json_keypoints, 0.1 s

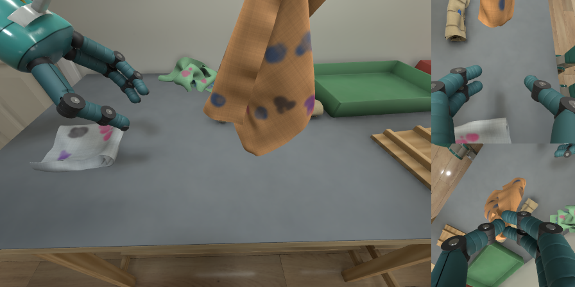R 418 -57 302, 0 0 -100, 70 71 0, 0, tips 0 -6 142, 12 6 145, -12 6 145. L 410 128 125, 2 -64 -77, -100 -1 -1, 55, tips 0 37 146, 12 -35 147, -12 -35 147. Base. Head 0 45. Camera 190 0 265, 71 0 -71, 0 -100 0
{"right": {"points": [417.6, -57.3, 422.3, 410.5, -64.1, 302.3, 424.5, -49.8, 302.3], "thumb": [0.0, -6.0, 142.5], "index": [11.5, 6.2, 145.0], "middle": [-11.5, 6.1, 144.7]}, "left": {"points": [408.6, 204.6, 217.3, 372.9, 127.0, 125.0, 448.0, 128.0, 125.8], "thumb": [0.0, 36.9, 145.8], "index": [11.5, -35.3, 146.5], "middle": [-11.5, -35.5, 146.5]}, "base": [0.0, 0.0, 0.000], "head": [0.000, 0.785]}

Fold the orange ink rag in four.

{"right": {"thumb": [0.0, 7.1, 135.1], "index": [11.5, -6.0, 139.0], "middle": [-11.5, -5.6, 138.8]}, "left": {"points": [408.5, 204.5, 217.3, 372.5, 127.0, 125.0, 448.1, 127.9, 125.7], "thumb": [0.0, 37.2, 145.8], "index": [11.5, -35.7, 146.6], "middle": [-11.5, -35.6, 146.6]}, "base": [-0.1, -0.1, 0.000], "head": [0.000, 0.772]}
